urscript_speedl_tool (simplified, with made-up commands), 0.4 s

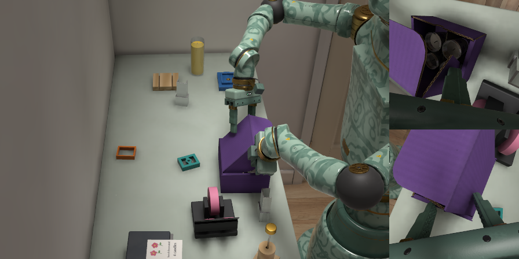R 149 1029 1205, 0 89 -45, -77 -29 -57, 63. L 177 1039 1059, -17 85 50, -1 50 -86, 0. Base. Camera 1170, 0 65 76, 100 0 0

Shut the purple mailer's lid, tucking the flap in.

right: speedl(in_tool([-0.006, -0.020, 0.032, 0.00, 0.00, 0.00]), a=5)
right: rq_move(110)
left: speedl(in_tool([0.022, 0.022, 0.033, 0.00, 0.00, 0.00]), a=5)
left: rq_move(255)
set_base([0.000, 0.000, 0.000])
